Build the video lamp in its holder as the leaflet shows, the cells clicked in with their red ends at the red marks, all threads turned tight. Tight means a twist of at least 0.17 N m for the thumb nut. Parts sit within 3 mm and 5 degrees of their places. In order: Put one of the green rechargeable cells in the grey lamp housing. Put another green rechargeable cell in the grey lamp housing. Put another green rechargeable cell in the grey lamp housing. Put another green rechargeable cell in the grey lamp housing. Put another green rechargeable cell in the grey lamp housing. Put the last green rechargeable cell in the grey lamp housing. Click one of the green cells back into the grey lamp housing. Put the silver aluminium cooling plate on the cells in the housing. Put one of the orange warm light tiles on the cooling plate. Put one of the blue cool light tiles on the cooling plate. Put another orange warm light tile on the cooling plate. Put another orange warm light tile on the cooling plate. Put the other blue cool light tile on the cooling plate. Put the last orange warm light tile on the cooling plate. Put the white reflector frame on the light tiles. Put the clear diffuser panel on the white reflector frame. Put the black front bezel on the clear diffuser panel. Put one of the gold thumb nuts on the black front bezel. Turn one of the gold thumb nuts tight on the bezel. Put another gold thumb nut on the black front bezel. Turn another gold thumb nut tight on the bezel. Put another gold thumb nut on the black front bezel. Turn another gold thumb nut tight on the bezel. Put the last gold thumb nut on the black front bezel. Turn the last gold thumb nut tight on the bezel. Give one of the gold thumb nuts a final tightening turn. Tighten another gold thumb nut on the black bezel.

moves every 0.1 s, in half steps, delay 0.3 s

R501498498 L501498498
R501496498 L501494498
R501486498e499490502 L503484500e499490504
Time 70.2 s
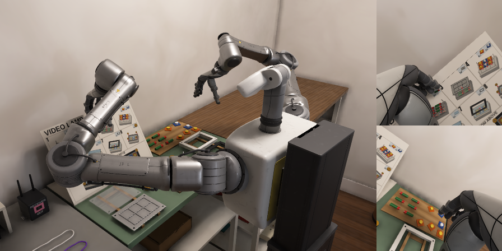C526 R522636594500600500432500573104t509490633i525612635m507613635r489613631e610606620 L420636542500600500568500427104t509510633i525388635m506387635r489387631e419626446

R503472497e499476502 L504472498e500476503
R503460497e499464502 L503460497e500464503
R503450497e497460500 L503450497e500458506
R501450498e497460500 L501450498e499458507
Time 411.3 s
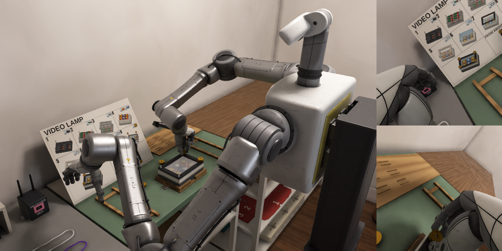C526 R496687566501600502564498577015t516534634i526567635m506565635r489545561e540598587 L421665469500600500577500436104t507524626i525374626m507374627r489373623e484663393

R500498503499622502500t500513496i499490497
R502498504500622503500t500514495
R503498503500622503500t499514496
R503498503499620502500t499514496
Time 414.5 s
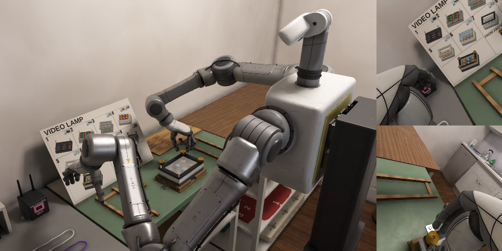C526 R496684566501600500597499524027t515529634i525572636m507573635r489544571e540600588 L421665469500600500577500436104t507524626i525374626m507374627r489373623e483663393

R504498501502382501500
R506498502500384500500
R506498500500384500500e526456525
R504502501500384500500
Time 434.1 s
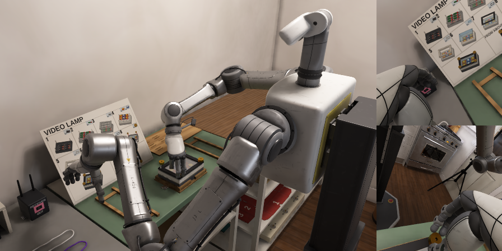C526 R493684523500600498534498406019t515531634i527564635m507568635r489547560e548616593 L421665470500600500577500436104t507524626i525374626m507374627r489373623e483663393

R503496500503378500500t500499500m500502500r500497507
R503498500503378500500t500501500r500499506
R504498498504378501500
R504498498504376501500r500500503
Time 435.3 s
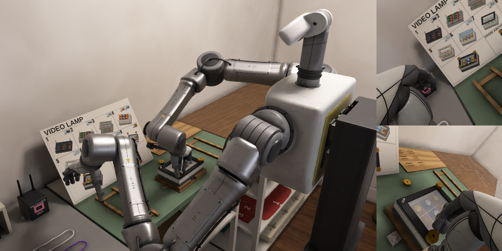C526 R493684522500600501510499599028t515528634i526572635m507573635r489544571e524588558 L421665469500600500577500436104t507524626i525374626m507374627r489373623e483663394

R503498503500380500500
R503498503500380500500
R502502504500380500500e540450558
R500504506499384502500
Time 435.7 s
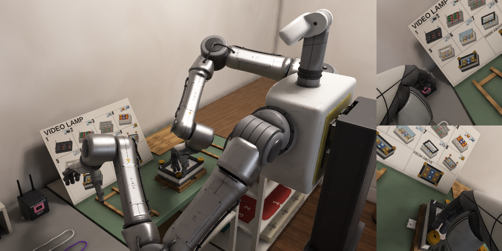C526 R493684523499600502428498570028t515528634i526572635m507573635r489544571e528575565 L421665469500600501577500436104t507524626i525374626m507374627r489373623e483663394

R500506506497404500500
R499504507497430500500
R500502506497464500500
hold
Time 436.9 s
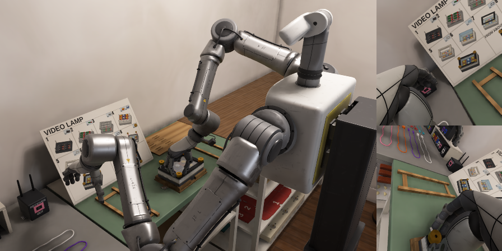C526 R492685524498600500402498479020t516533635i526569636m507569635r489544571e538565577 L421665469500600500577500436104t507524626i525374626m507374627r489373623e483663394

R503500500500552500500t501511496i499495498m499497498
R501500498500584500500t501511497r500500497e472536474
R501498496499608502500t500510497i499495499m500498499r500500497
R501498496502620501500t500511497m500498500r500500497e457554446
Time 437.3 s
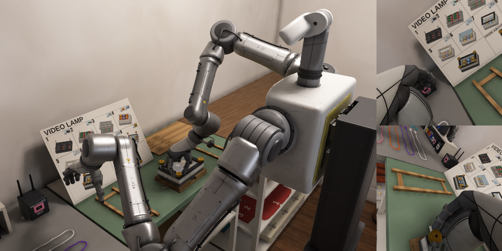C526 R493686524499600500400499497017t516534633i525569635m507567634r489544569e536568576 L421665470500600500577500436104t507524626i525374626m507374627r489373623e483663394

R500500497503622500500t500511497r500500497
R500498497503622500500t500511497r500501497
R500500497500622500500t500511497r500501497
R500500497500624500500t500511497i500495499r500501497
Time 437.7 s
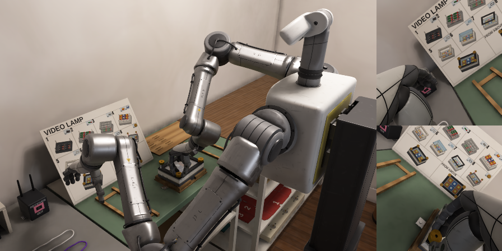C526 R493686524499600501431499572016t516534634i525568635m506566634r489544565e528579566 L421665469500600500577500436104t507524626i525374626m507374627r489373623e484663394

R498498499500624500500t500511497m500498499
R498500499500622500500t500511497i500494499m500497499r500501498
R500500500500622500500t500511497e498558490
R499500502500622500500t500510497r500502499e501542496
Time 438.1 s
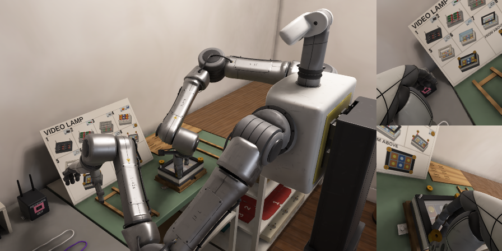C526 R492686523500600501513499599016t516535633i526569635m506566634r489545561e524592560 L421665469500600500577500436104t507524626i525374626m507374627r489373623e483663394

R499500502500622500500t500511497
R500500503500622500500t500510497
R502500504500622500500t500510498
R502500504499624502500t500510497
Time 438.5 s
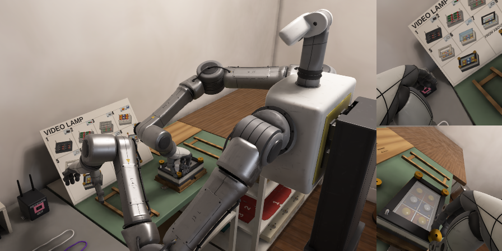C526 R492686523501600501585498552016t516535633i526569636m506566634r489547560e525603560 L421665469500600501577500436104t507524626i525374626m507374627r489373623e483663394

R503500505499624502500t500511497
R503500505499624502500t500511497
R503500505497624500500t500511497
R505500504497624500500t500511497e578518597
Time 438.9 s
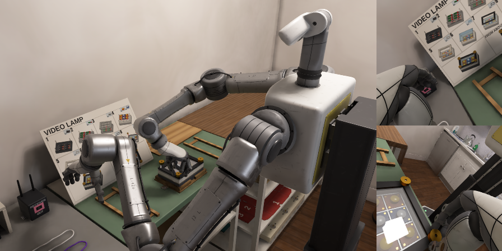C526 R492686523502600500594499466016t516535634i526568636m506565634r489547560e532612573 L421665469500600501577500436104t507524626i525374626m507374627r489373623e483663394

R505500504499624502500t500511497
R506500502499624502500t500511497m500497499
R506500502496620502500t500511497
R507500501496598502500t500511497
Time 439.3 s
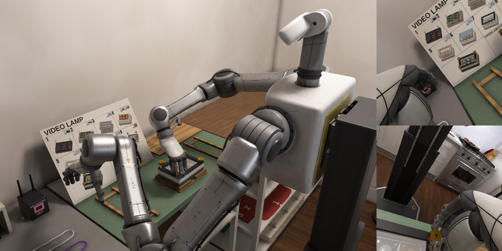C526 R491686524501600500532500405016t516535634i526568636m506565634r489547560e547615593 L421665470500600501577500436104t507524626i525374626m507374627r489373623e484663393

R506498500496570502500t500511497
R504498498499538502500t500511497
R504500498499514502500t500511497
Rt500511497m500497498
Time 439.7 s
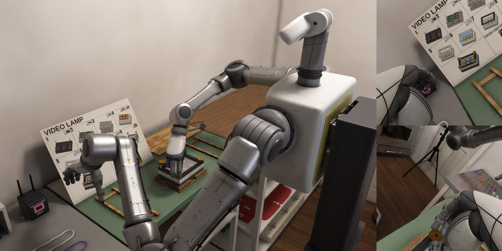C526 R492686524500600499462499407016t516535634i526568636m506565634r489547560e558609604 L422665470500600500577500436104t507524626i525374626m507374627r489373623e484663393

Rt500511497
R504498498500496500500t500508498i499496499m500498499
R503496500500476500500t500503499i500499499m500499500
R503494500500450500500t500499500i500501500m500500501
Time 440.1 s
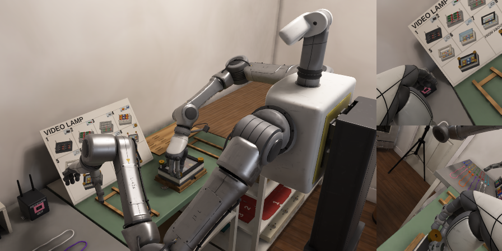C526 R492686524499600498457498410016t516534634i526568636m506565633r489547560e558607604 L421665470500600500577500436104t507524626i525374626m507374627r489373623e484663393

R501486498500416500500m500501500
R501482498500392500500t500499500
R500484497500380500500t500499500i500500499m500501500
R500490497500378500500t499497500i500503500m500504500r500499502
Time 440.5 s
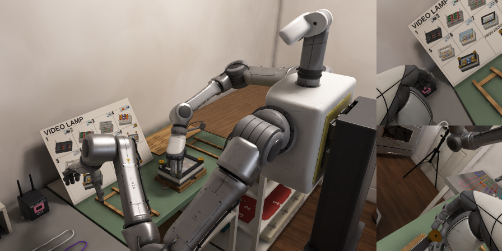C526 R492685524500600498491498400019t516533634i526570636m506566634r489547560e555613601 L421665469500600500577500436104t507524626i525374626m507374627r489373623e484663393

R501496496503378500500t499496500i500504500m500505501r500497506
R503498497503380500500m500504501r500497507
R504496498503378500500m500503501r500498507
R503496500504378501500r500499505
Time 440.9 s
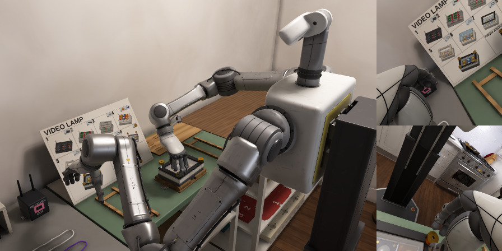C526 R492683524501600498571498430024t515530634i526572635m506570634r489546563e539613583 L421665469500600500577500436104t507524626i525374626m507374627r489373623e484663393

R503498500504378501500
R503498500504378501500r500500502
R504498501504378501500
R504498501503378503500
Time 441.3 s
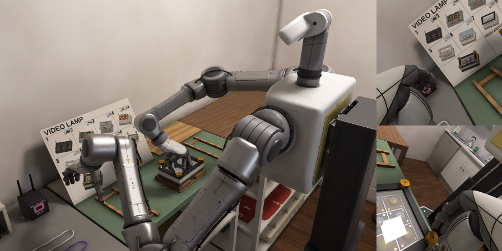C526 R492683523502600499599498512027t515529634i526573635m506572635r489543570e528606566 L421665469500600500577500436104t507524626i525374626m507374627r489373623e483663394

R503498503502376501500
R503498503502378501500
R504496501502378501500
R504496501502378501500
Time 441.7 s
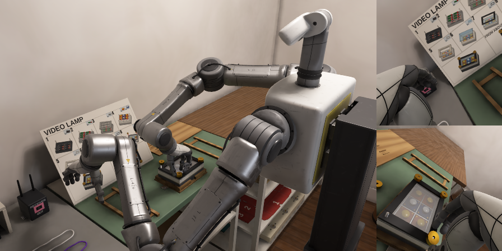C526 R492683523501600501552499585027t515529634i526573635m506573635r489543571e524594558 L421665469500600500577500436104t507524626i525374626m507374627r489373623e483663394

R504496501502380501500
R505498504500380500500
R503498503500380500500
R503498503499380502500
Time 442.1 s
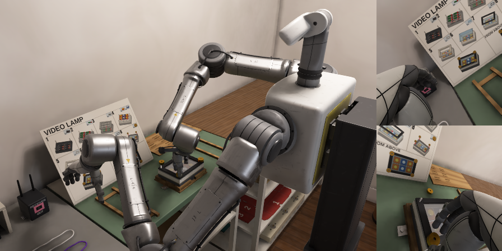C526 R492683523499600502466498594027t515529634i526573635m506573635r489543571e526580560 L421665469500600501577500436104t507524626i525374626m507374627r489373623e483663394

R503502503499380502500e540454558
R503506503499384502500
R505508504498406499500
R505506504498432499500
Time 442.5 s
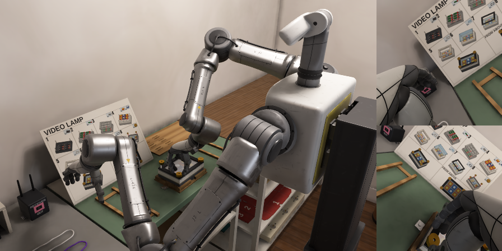C526 R492684524498600501405498532027t515529634i526573635m506573635r489543571e533569571 L421665470500600501577500436104t507524626i525374626m507374627r489373623e483663394

R500502503497464500500
R502500501499488502500
R502500501
hold
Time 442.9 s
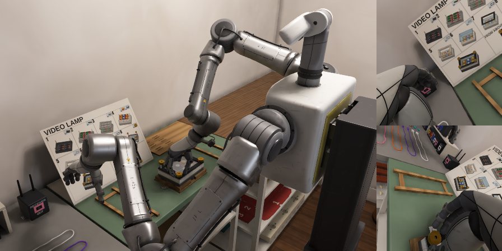C526 R493685524498600500402499479027t515529634i526573635m506573635r489543571e537565577 L421665469500600501577500436104t507524626i525374626m507374627r489373623e484663393

Rt500501500i499498500m500499500
R503500500t501504500i499495500m500496500
R503502500
R503504500t501504500i500495500m500496500
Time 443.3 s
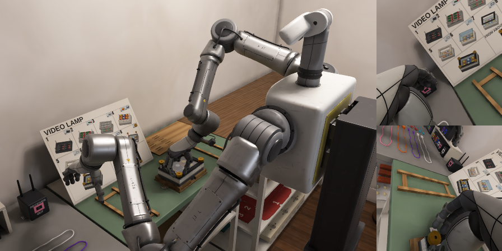C526 R492685524498600500402498478027t515529634i526573635m506572635r489543571e538565577 L421665469500600500577500436104t507524626i525374626m507374627r489373623e484663394

R503502500500504500500t500501500i500499500m501500500
R503500500500524500500t500506498i500498499m500499499r500500498e491510489
R503500500500552500500t501511497i499496498m500497498r500500497
R503500500500584500500t501512496m500496498r500500497e472536471
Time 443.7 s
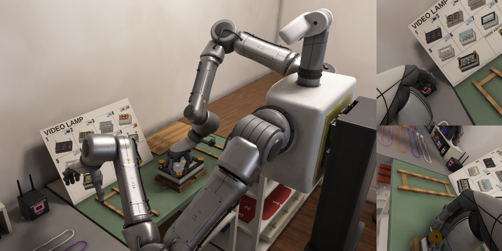C526 R492686524498600500402498480020t515532634i525568636m507568635r489543571e537566577 L421665470500600500577500436104t507524626i525374626m507374627r489373623e484663394

R501500498500608500500t501511497i499494499m500496499r500500497
R503500497500620500500t500510498m500496499r500500497
R503500497502624501500t500510498r500500497
R503500497503622500500t500510497i499495498r500501497e465558445
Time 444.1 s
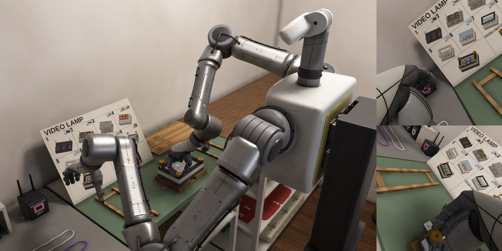C526 R492686524499600500406499535017t516534633i525567635m507567634r489543568e532573572 L421665469500600500577500436104t507524626i525374626m507374627r489373623e484663393

R503500497501622498500t500510497r500501497
R501500498500622500500t500510497r500501497
R501500498500624500500t500510497
R501500498500622500500t500510497r500501498
